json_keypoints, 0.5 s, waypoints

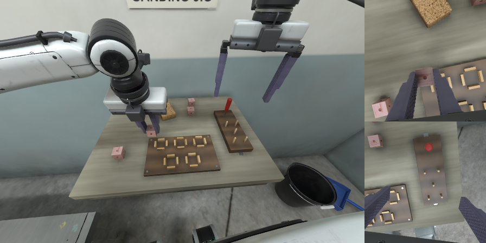R 419 -251 180, 0 0 -100, -42 -91 0, 128. L 440 26 71, 26 -5 -96, -20 -98 -1, 29. Base. Head -12 44. Camera 150 -17 369, 70 -15 -69, -21 -98 0
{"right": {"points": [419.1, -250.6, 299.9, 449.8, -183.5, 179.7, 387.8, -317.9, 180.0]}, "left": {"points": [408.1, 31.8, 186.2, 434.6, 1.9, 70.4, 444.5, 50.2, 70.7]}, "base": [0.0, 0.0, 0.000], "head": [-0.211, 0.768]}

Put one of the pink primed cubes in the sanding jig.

{"right": {"points": [419.1, -250.5, 299.8, 449.8, -183.5, 179.6, 387.8, -317.9, 179.9]}, "left": {"points": [377.2, 7.1, 189.1, 405.8, -15.4, 73.2, 410.8, 21.6, 73.3]}, "base": [-0.1, 0.1, 0.000]}
